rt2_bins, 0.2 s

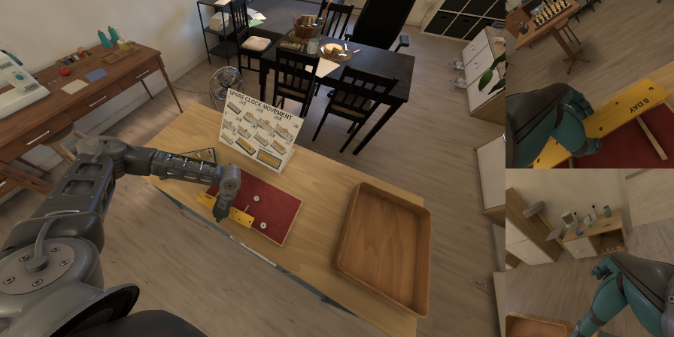R 254 -554 293, 78 25 -57, 9 -95 -29, 96, tips 15 -12 123, 21 106 124, 4 106 125, -13 107 122. L 334 281 62, 24 11 -97, 95 16 25, 42, tips 15 -23 124, 24 -80 126, 6 -80 125, -10 -43 56. Base. Head 36 59. Camera 215 40 787, 42 31 -85, 59 -81 0

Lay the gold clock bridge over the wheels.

0 128 128 128 128 128 128 0 128 128 128 128 128 128 128 128 128 128 128 128 129 131 139 128 129 158 182 128 128 128 128 128 128 128 128 128 128 128 128 128 128 128 128 128
